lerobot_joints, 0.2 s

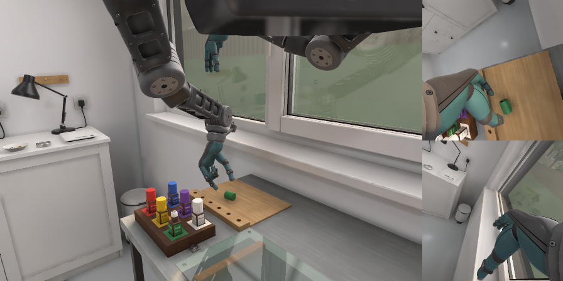R joints 58 8 -43 79 20 -90 39, 672 -44 421, 0 0 -100, 100 1 0, 96, tips 15 -12 123, 21 106 124, 4 106 125, -13 107 122. L joints 51 -6 -82 35 57 -84 89, 467 -6 58, -61 -24 -75, -44 -69 58, 35, tips 15 -9 125, 15 -74 125, 6 -44 74, -10 -40 66. Torso joints 492. Camera -325 234 432, 93 -25 -27, -26 -96 -3
{"right_j1.pos": 58.0, "right_j2.pos": 8.3, "right_j3.pos": -42.7, "right_j4.pos": 79.1, "right_j5.pos": 20.3, "right_j6.pos": -89.7, "right_j7.pos": 38.8, "right_grip.pos": 100, "right_thumb_x.pos": 15.0, "right_thumb_y.pos": -12.0, "right_thumb_z.pos": 123.1, "right_index_x.pos": 21.1, "right_index_y.pos": 105.7, "right_index_z.pos": 124.2, "right_middle_x.pos": 4.0, "right_middle_y.pos": 106.3, "right_middle_z.pos": 125.3, "right_ring_x.pos": -12.5, "right_ring_y.pos": 106.7, "right_ring_z.pos": 121.6, "left_j1.pos": 51.4, "left_j2.pos": -6.1, "left_j3.pos": -81.9, "left_j4.pos": 34.7, "left_j5.pos": 57.2, "left_j6.pos": -84.5, "left_j7.pos": 89.3, "left_grip.pos": 37, "left_thumb_x.pos": 14.5, "left_thumb_y.pos": -8.9, "left_thumb_z.pos": 124.7, "left_index_x.pos": 14.9, "left_index_y.pos": -74.1, "left_index_z.pos": 125.3, "left_middle_x.pos": 6.5, "left_middle_y.pos": -43.9, "left_middle_z.pos": 74.4, "left_ring_x.pos": -9.8, "left_ring_y.pos": -39.8, "left_ring_z.pos": 66.0, "t1.pos": 491.9}

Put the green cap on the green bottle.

{"right_j1.pos": 58.0, "right_j2.pos": 8.3, "right_j3.pos": -42.7, "right_j4.pos": 79.2, "right_j5.pos": 20.3, "right_j6.pos": -89.7, "right_j7.pos": 38.8, "right_grip.pos": 100, "right_thumb_x.pos": 14.9, "right_thumb_y.pos": -12.0, "right_thumb_z.pos": 123.1, "right_index_x.pos": 21.1, "right_index_y.pos": 105.6, "right_index_z.pos": 124.3, "right_middle_x.pos": 3.9, "right_middle_y.pos": 106.3, "right_middle_z.pos": 125.3, "right_ring_x.pos": -12.6, "right_ring_y.pos": 106.7, "right_ring_z.pos": 121.6, "left_j1.pos": 52.8, "left_j2.pos": -11.2, "left_j3.pos": -88.0, "left_j4.pos": 32.4, "left_j5.pos": 51.9, "left_j6.pos": -86.3, "left_j7.pos": 78.5, "left_grip.pos": 27, "left_thumb_x.pos": 15.5, "left_thumb_y.pos": -14.9, "left_thumb_z.pos": 123.7, "left_index_x.pos": 15.9, "left_index_y.pos": -68.1, "left_index_z.pos": 124.3, "left_middle_x.pos": 6.5, "left_middle_y.pos": -44.0, "left_middle_z.pos": 74.6, "left_ring_x.pos": -9.7, "left_ring_y.pos": -39.9, "left_ring_z.pos": 66.3, "t1.pos": 491.8}
